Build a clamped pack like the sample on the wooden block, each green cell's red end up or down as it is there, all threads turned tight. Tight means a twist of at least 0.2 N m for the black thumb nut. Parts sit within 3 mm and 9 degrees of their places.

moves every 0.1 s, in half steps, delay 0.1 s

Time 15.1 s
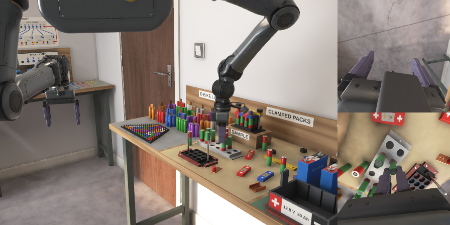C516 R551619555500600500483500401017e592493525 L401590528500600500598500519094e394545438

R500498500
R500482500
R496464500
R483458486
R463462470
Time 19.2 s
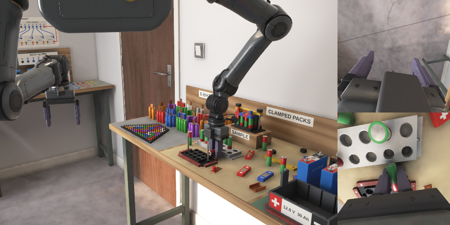C516 R544632548500600500561500421020e587502527 L401590528500600500598500519094e394545438

R500498500
R500480502
R502460502500502500500
R516442506500510500500
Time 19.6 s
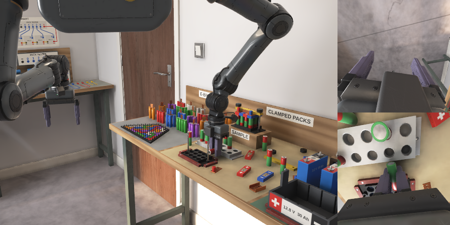C516 R544627548500600500560500420017e589499527 L401589528500600500598500519094e394545438

R531426507500520500500
R551414513500534500500
R569414517500546500500
R590438523498558500500
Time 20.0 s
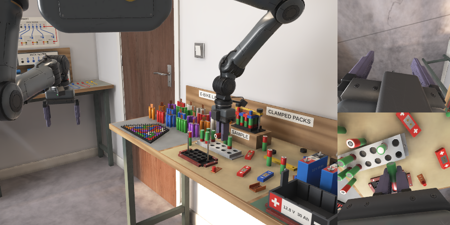C516 R555609551500600501539501408017e597483521 L401590528500600500598500519094e395545438

R608466527498570500500
R616482527500576500500
R618488528500576500500
R618492530500576500500
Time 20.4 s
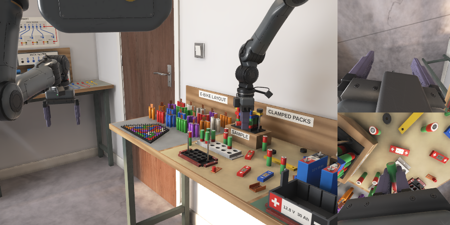C516 R580604557500600500483500401017e599474516 L401590527500600500598500519094e395545438

R618498530500576498500
R612520527500574498500
R598546524500566500500
R569572517500546500500
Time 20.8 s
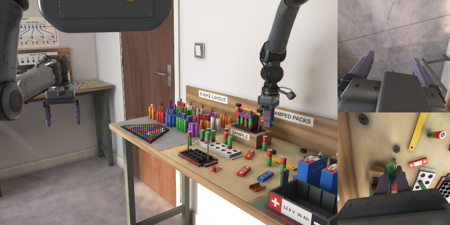C516 R605608563499600500433499426017e598478518 L401590528500600500598500519094e394545438

R541588512502526498500e472576537
R522586506502514498500
R512570505500508498500
R504552498
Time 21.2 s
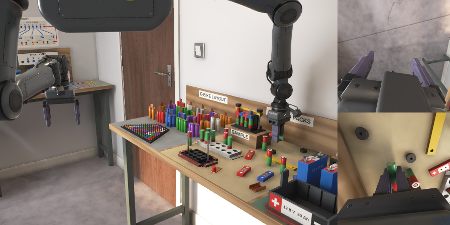C516 R611626565500600500423500436017e592495525 L401589528500600500598500519094e394545438

R500536500
R500522500
R500512500
hold
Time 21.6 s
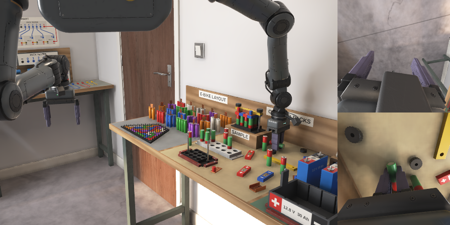C516 R611632565500600500423500436017e589500527 L401589528500600500598500519094e394545438

hold
hold
R500500500500500500511
hold
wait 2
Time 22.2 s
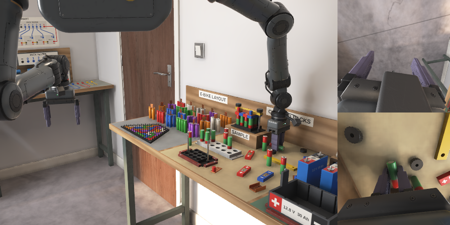C516 R612632565500600500423500436028e589500527 L401590528500600500598500519094e394545438

hold
hold
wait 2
R500474500
R500450500504500502504
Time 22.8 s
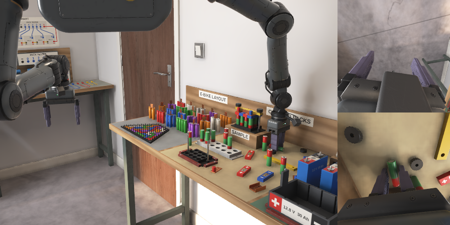C516 R611631564500600500423500436028e590498526 L401590528500600500598500519094e394545438

R502456504521502516500
R496476504539500532500
R496484502544500539500
R495482506546500539500
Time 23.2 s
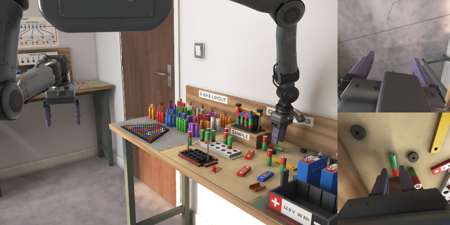C516 R611623565485597519422500437032e596491518 L401590527500600500598500519094e395545438

R495486506541500532500
R496492500532498525500
R498496500519498516500
hold
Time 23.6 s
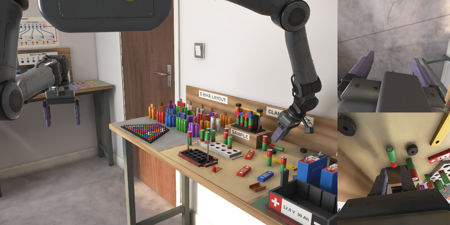C516 R610620566465583543423500436032e594498512 L401590527500600500598500519094e394545438

hold
hold
R505518494502500500500
R507534493
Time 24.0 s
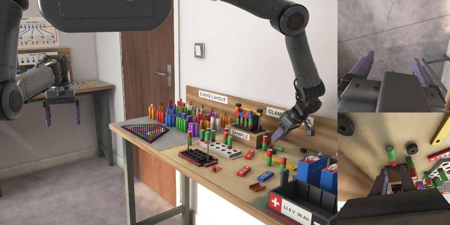C516 R611621566464582544423500436032e593501511 L401590528500600500598500519094e394545438

R501536492
R502526498
R502522502
R500520500500500500468
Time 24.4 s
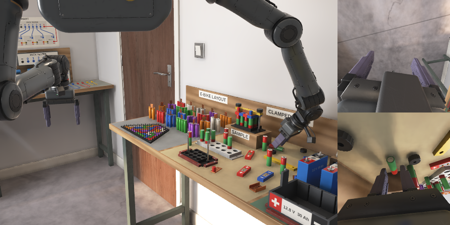C516 R611628565463582545423500436032e588510511 L401590528500600500598500519094e394545438

R498512500
R500504500
hold
hold
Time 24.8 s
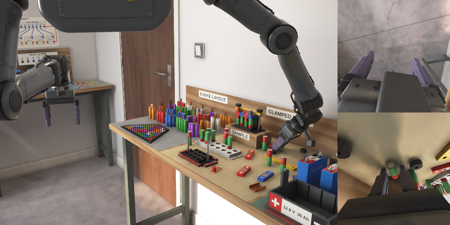C516 R611630565463582545423500436019e587513511 L401590528500600500598500519094e394545438

hold
hold
hold
Re504496496
hold
